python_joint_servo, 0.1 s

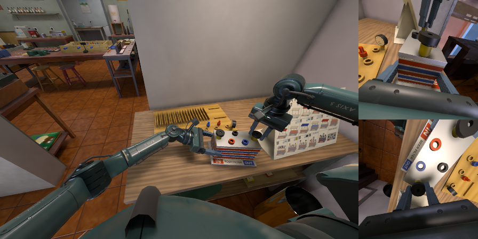R joints 74 86 -73 118 -91 91 -89, 357 -393 139, 0 0 -100, 85 52 0, 33. L joints 52 -3 -76 61 -59 45 -81, 397 -251 60, -26 -92 -29, -96 27 0, 88. Torso joints 423. Base. Camera 111 -18 507, 73 -16 -67, -21 -98 0
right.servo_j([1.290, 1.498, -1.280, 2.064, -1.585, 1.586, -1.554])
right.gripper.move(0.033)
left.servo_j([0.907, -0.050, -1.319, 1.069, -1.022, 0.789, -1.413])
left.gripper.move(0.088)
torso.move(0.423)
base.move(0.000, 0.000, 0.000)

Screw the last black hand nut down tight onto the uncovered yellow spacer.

right.servo_j([1.274, 1.496, -1.274, 2.056, -1.585, 1.584, -1.054])
right.gripper.move(0.023)
left.servo_j([0.904, -0.054, -1.318, 1.060, -1.021, 0.793, -1.421])
left.gripper.move(0.080)
torso.move(0.425)
